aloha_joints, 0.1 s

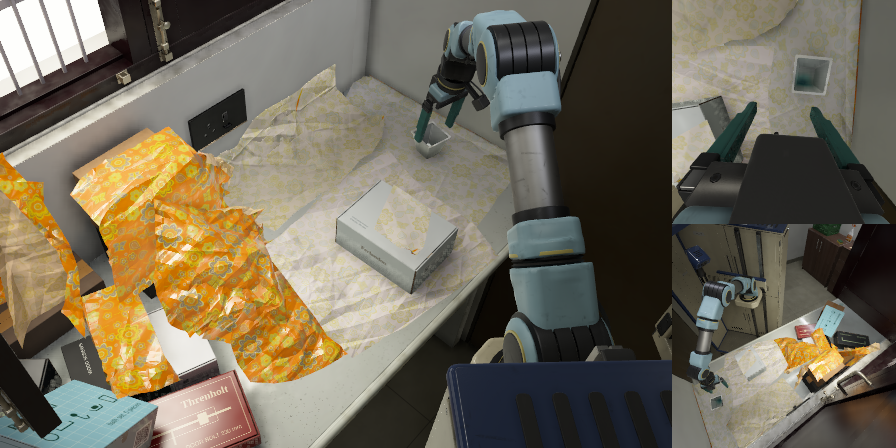R joints 84 54 -8 74 14 47 -41, 196 -810 136, 8 -10 -99, -84 -54 -1, 79. Torso joints 740. Camera 494 278 1123, -5 -64 -77, -100 4 4
[1.471, 0.945, -0.132, 1.290, 0.253, 0.822, -0.710, 0.99, 0.740]

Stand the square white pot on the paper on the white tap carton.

[1.499, 1.079, -0.134, 1.073, 0.257, 0.885, -0.690, 0.99, 0.740]
